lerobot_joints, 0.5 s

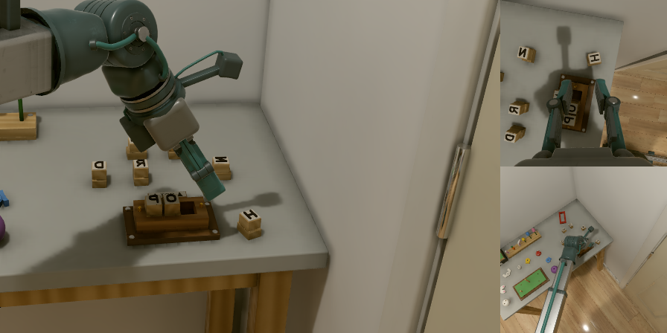R joints -40 85 175 128 -15 -60 32, 745 507 83, 48 10 -87, 21 -98 0, 34. Torso joints 654. Camera 587 -300 605, 22 82 -52, 97 -21 7
{"j1.pos": -39.6, "j2.pos": 85.3, "j3.pos": 174.7, "j4.pos": 128.1, "j5.pos": -15.3, "j6.pos": -59.8, "j7.pos": 32.4, "grip.pos": 35, "t1.pos": 653.7}

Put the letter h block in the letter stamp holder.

{"j1.pos": -35.3, "j2.pos": 82.1, "j3.pos": 192.0, "j4.pos": 146.5, "j5.pos": -9.1, "j6.pos": -53.1, "j7.pos": 18.2, "grip.pos": 35, "t1.pos": 653.8}
